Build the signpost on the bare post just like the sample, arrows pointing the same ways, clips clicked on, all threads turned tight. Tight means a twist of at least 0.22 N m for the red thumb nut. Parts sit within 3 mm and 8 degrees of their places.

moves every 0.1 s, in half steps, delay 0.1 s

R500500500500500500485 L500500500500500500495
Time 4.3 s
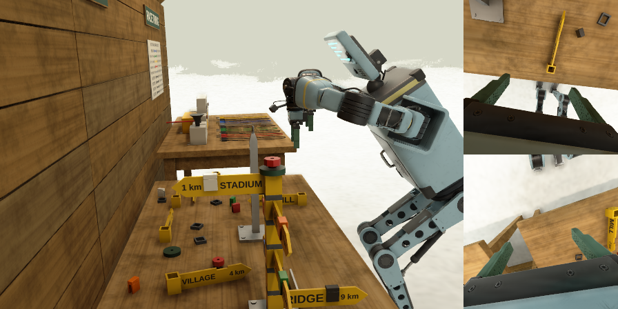C513 R583587735500600499493499400110e606542808 L555584645500600500505500600110e593543580

R500502513 L493510510499500502500
R499506537500500500466 L479526526499500506488
R497510558 L462546549500502513500
R496512566500500500460 L444564569503504523488
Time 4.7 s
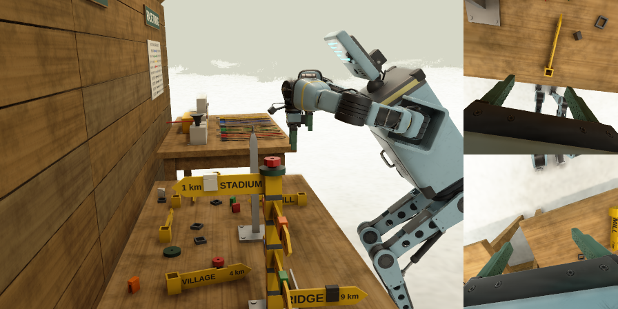C513 R583588742500600499493499400099e610545813 L551590650495600500506500600093e590545584

R496512571500500500460 L434576582503504532500
R498512572500500500460 L429580586503506541488e464528554
R499512574e555518543 L429580588505506546500e467530557
R496512575e555516538 L429578588506508549489e468538560
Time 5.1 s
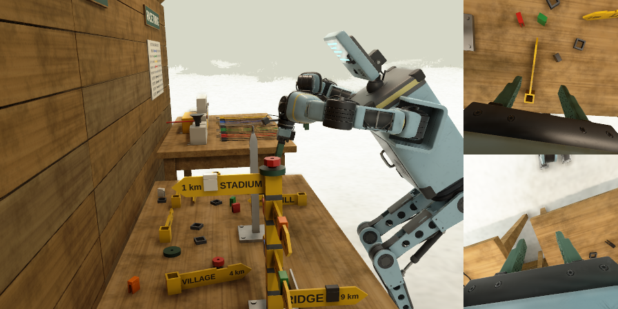C513 R583590755500600499493499400048e618549821 L538604666472596502509501600069e584549593

R495510568e549516531 L426578589506508549500e469546567
R497510558 L428580590507506547500
R498506539 L430576589507506543500
R500502515 L435572584506506536500
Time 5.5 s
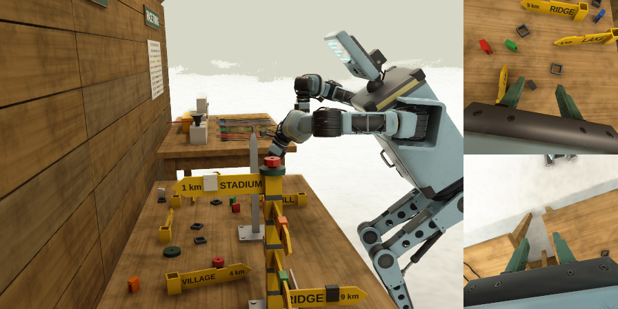C513 R582592770500600499493499400044e630553829 L520623688439579508514500599058e576563611

L447560568505504527500e490552570
R500500500 L462546549503502517500
L479522528
L492510512501500503500
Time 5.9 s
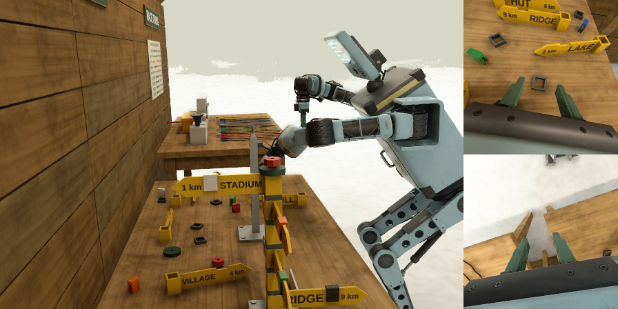C513 R582592770500600499493499400044e630553829 L512633698430570511516500599058e574570622

hold
hold
L498502499500500500496
L492516498
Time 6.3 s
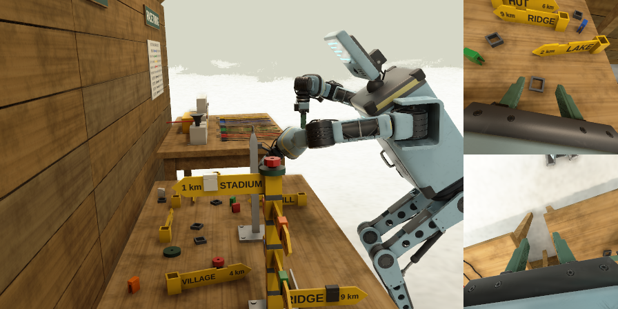C513 R582592770500600499493499400044e630553829 L512633699429570511516500599054e574572624

L483534499502500501496
L480546500
L480548500
L482540501e502522519
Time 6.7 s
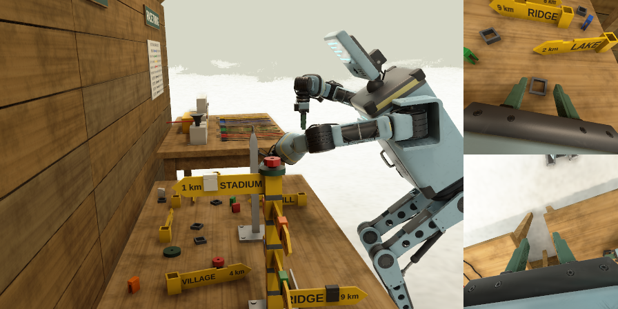C513 R582592770500600499493499400044e630553829 L508641699429569512516500599050e575576625

L486530502e501514516
L493518501
L496508498
hold
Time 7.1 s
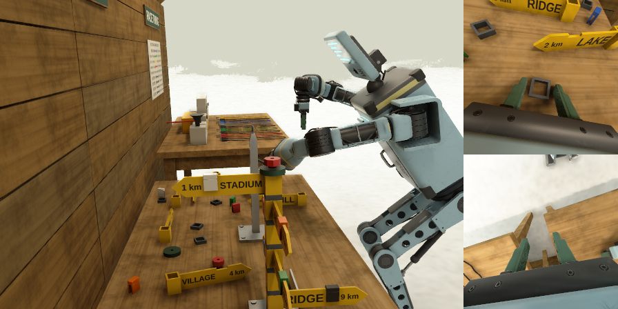C513 R582592770500600499493499400044e630554829 L506646699429569512516500599050e575580628

L500500500
L500500500500500500479
hold
L500500500
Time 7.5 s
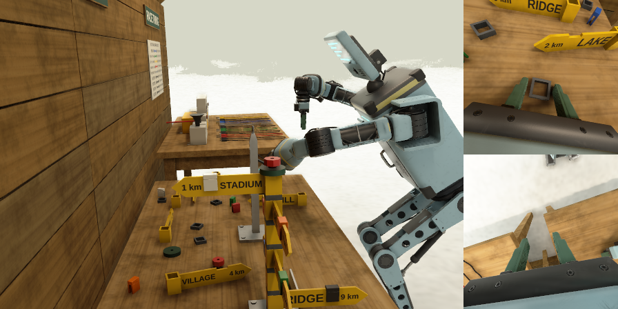C513 R582592770500600499493499400044e630554829 L505646699429569512516500599035e575580628

hold
hold
L500500500500500500493
L500500500500500500504
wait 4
L504478500
L509452500
L516422499e493450481
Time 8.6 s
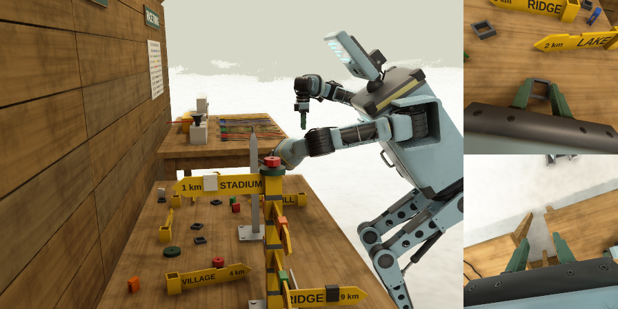C513 R582592770500600499493499400044e630554829 L506645699429569512516500599035e575579628

L526406501e494438480
L533388504e497432479
L538382509e500430487
L540378509e503430488
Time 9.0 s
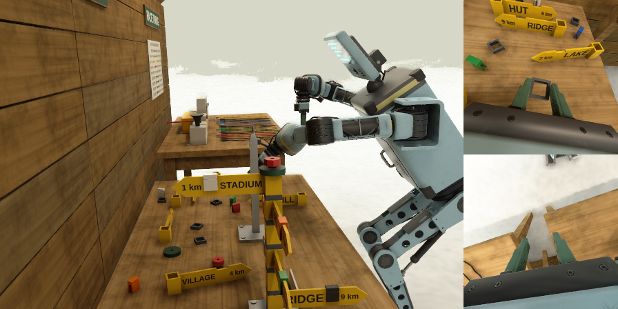C513 R582592770500600499493499400044e630554829 L512622700429569512516499599035e574563622

L542378510e506430492
L542378510e508430497
L539378511e512430503
L537380510e514432502
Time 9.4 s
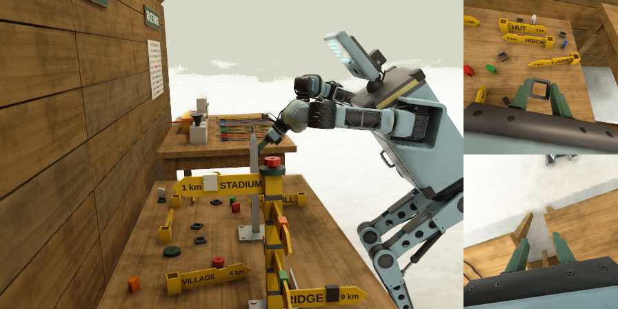C513 R582592770500600499493499400044e630553829 L521596702429569512516499599035e576548620

L536394508e515440505
L526416505
L518446504
L508472502
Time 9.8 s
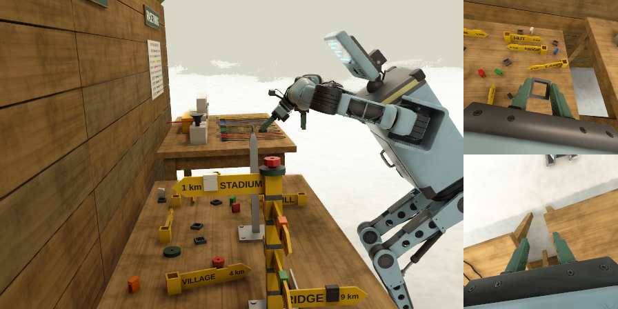C513 R582592770500600499493499400044e630554829 L528575703429569512516499599035e579538621

hold
hold
hold
hold
hold
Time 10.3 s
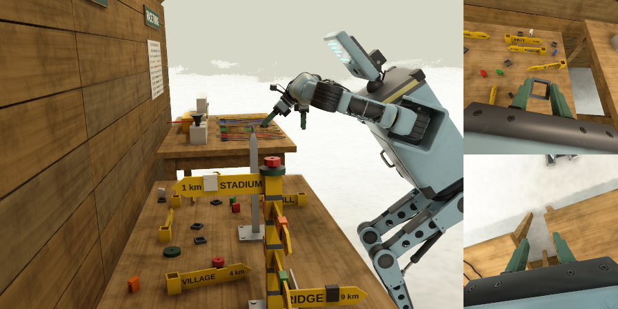C513 R582592770500600499493499400044e630554829 L529573703429569512516499599035e579538621

R500492500e496504498 L499492502e494514504
R500478500e492504498 L500476500499500502500e489526506
R500464500e491498496 L500462500e489524506
R500452500e492488494 L500452500e491514509
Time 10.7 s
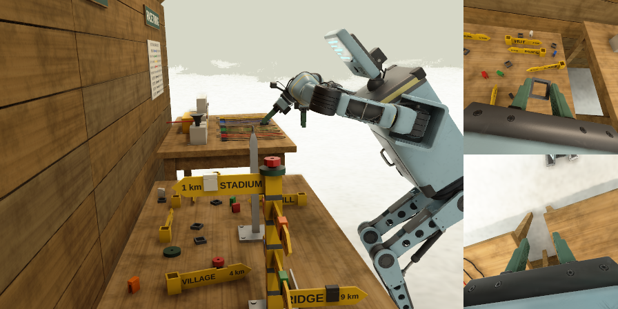C513 R582588770500600499493499400044e629554828 L529568703428569512516500599035e577541622

R500444500499500502500e490482493 L500444500e494506513
R500450500e493478492 L500450500e497498512
R500458500e494478493 L500456500e499490511
R500460500e494474493 L500458500e502486510
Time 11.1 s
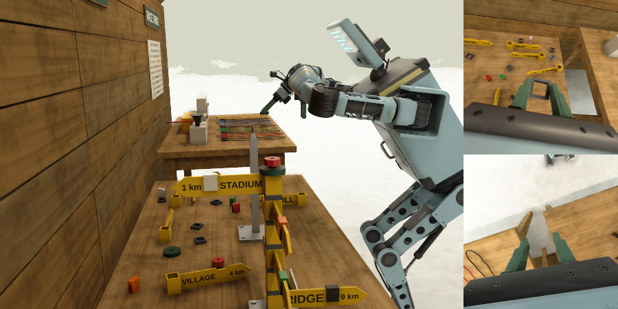C513 R582577770499600499493499400044e627549827 L529556703428569512516500599035e577541624

R500464500e496476494 L500464500e502488510
R500458500e494474493 L500458500e504488511
R500456500e496470494 L500456500e504486511
R500464500e498474495 L500466500e504488511
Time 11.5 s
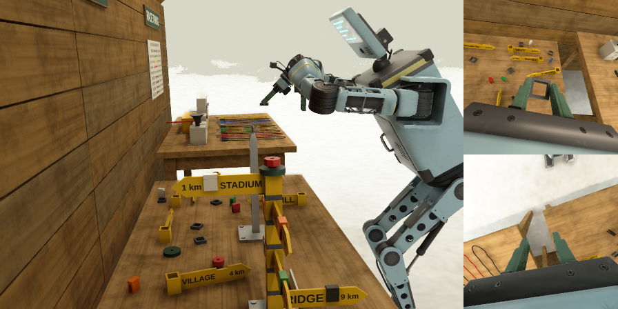C513 R582568770499600499493499400044e627543826 L529547703428569512516500599035e578538626

R500466500e496480494 L500468500e505494513
R498466499e495480491 L499466502e506496516
R498474499e499484493 L498476499e508504517
R500490500501500498500e501494494 L498494499e509516515
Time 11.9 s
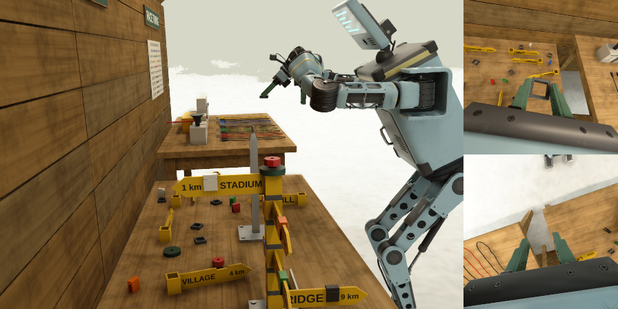C513 R582561770499600499494499400044e626539824 L529541703428569512516500599035e579537629

R500502500e499502497 L499504502500498500500e506518511
L500504500e500512509
Le499502502
hold
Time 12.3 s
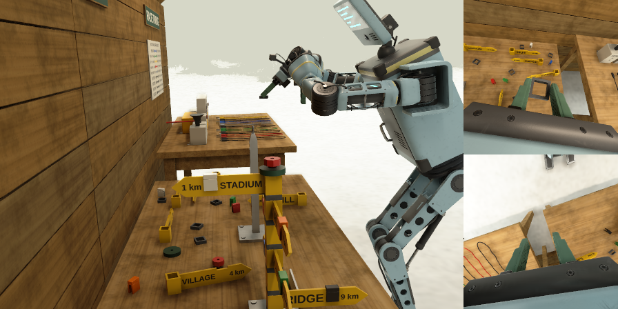C513 R582561770500600500494500400044e626540824 L528542703429569511515500599035e580540630

hold
B502502503
B507506509
B514512517
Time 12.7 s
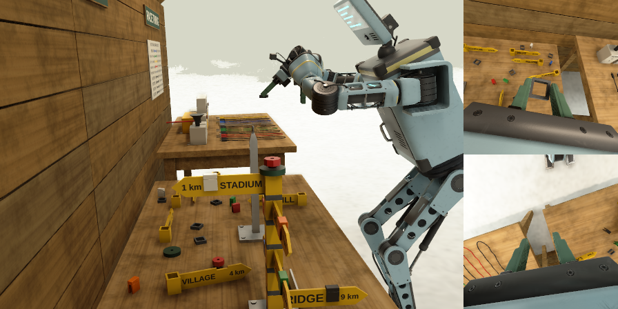C513 R582561769500600499494499400044e625540823 L528541702428569510515500599035e580540630

B520518525
L495502496501502498500 B526524533
B531529539
B535532545
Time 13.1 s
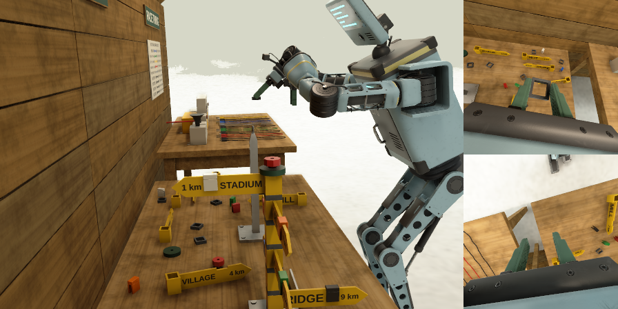C513 R563561749500600499504499400044e600540807 L516541677428569504506500600035e574540609

B537535548
L498500499 B539537551
B540538552
B540538552
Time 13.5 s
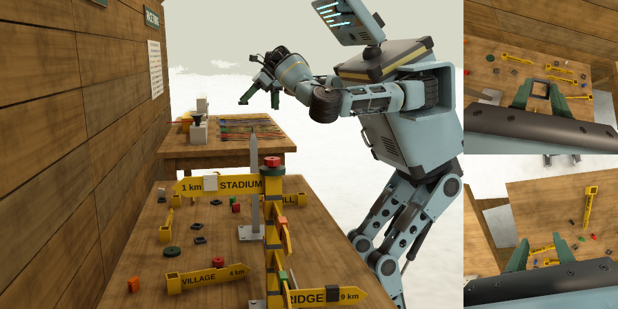C513 R540561720500600499517499401044e575540786 L504541642428569495493500600035e571540587

B539537551
B536535548
B534532545
B530527539
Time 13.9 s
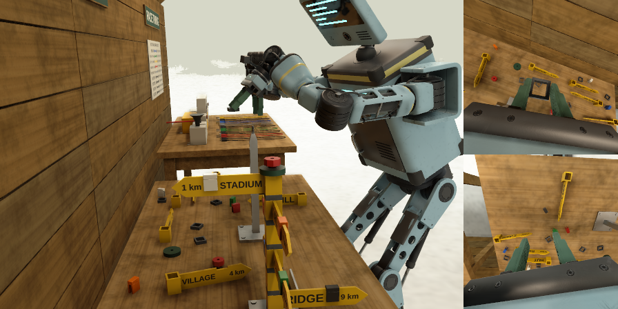C513 R519561678500600500533500406044e538540745 L495542596430569483476500597035e571540549

B525523532
B520518525
R503498503 B514512518
B507506510
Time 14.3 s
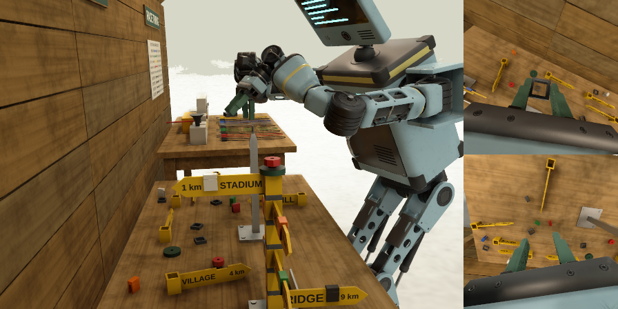C513 R511561659500600500540500408044e526540728 L494542575431569478469500595035e573540535

hold
hold
hold
hold
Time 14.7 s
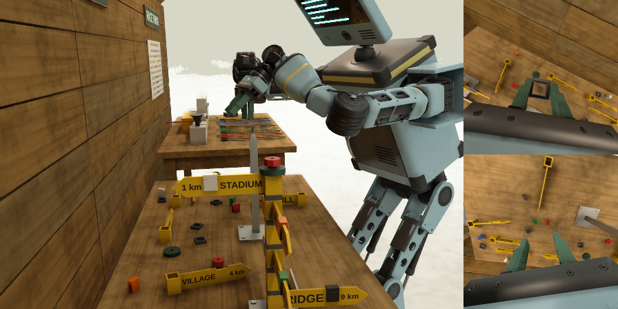C513 R511561657500600500541499409044e524539725 L495541573432569477468500595035e574540532

hold
hold
hold
L517508515500506500500
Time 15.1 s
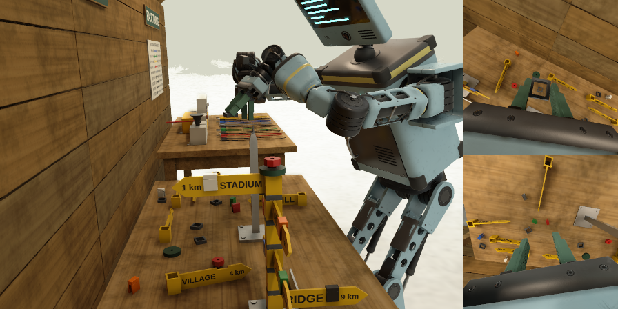C513 R510561657500600500541500409044e524539725 L494541573432569477468500595035e574540532

L536516532500516500500
L556526550500530500500
L568530562501540498500
L561526554501532498500
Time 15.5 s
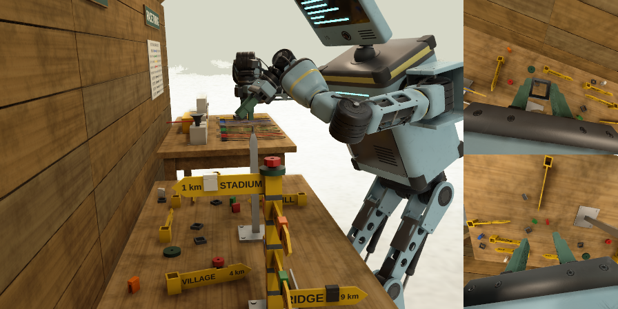C513 R510561657500600500541499409044e524539725 L505546582428569491487500599035e576546528

L543518540500520500500
L521512521e504504495
hold
hold
